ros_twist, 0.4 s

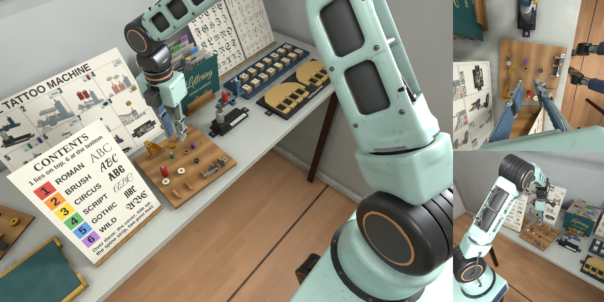R 573 6 137, 0 0 -100, -95 -30 0, 29. Base. Camera 78 279 682, 48 -44 -76, -72 -69 -5

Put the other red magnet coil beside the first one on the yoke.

twist: {linear: {x: -0.009, y: 0.147, z: -0.100}, angular: {x: -0.01, y: 0.01, z: 0.25}}
gripper: {position: 0.029}
cmd_vel: {linear: {x: 0.000, y: 0.000}, angular: {z: 0.000}}
